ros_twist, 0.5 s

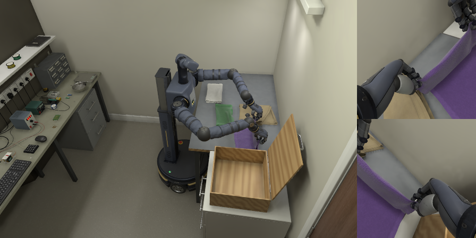R 664 -243 119, -1 0 -100, 95 32 -1, 0, tips 16 34 124, 22 49 125, 2 49 126, -13 47 122, -28 49 110. L 622 -25 120, -1 0 -100, -99 10 1, 0, tips 17 -40 124, 22 -54 126, 4 -52 126, -13 -47 122, -28 -49 110. Base. Camera 547 -1622 1517, -24 70 -67, 96 27 -7

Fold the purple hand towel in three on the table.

right_twist: {linear: {x: -0.088, y: -0.019, z: -0.060}, angular: {x: 0.08, y: -0.34, z: -0.15}}
right_gripper: {position: 0.000}
right_thumb: {thumb_x: 0.000, thumb_y: 0.000, thumb_z: 0.000}
right_index: {index_x: 0.000, index_y: 0.000, index_z: 0.000}
right_middle: {middle_x: 0.000, middle_y: 0.000, middle_z: 0.000}
right_ring: {ring_x: 0.000, ring_y: 0.000, ring_z: 0.000}
right_little: {little_x: 0.000, little_y: 0.000, little_z: 0.000}
left_twist: {linear: {x: -0.097, y: -0.021, z: -0.059}, angular: {x: 0.08, y: -0.34, z: -0.14}}
left_gripper: {position: 0.000}
left_thumb: {thumb_x: 0.000, thumb_y: 0.000, thumb_z: 0.000}
left_index: {index_x: 0.000, index_y: 0.000, index_z: 0.000}
left_middle: {middle_x: 0.000, middle_y: 0.000, middle_z: 0.000}
left_ring: {ring_x: 0.000, ring_y: 0.000, ring_z: 0.000}
left_little: {little_x: 0.000, little_y: 0.000, little_z: 0.000}
cmd_vel: {linear: {x: 0.000, y: 0.000}, angular: {z: 0.000}}
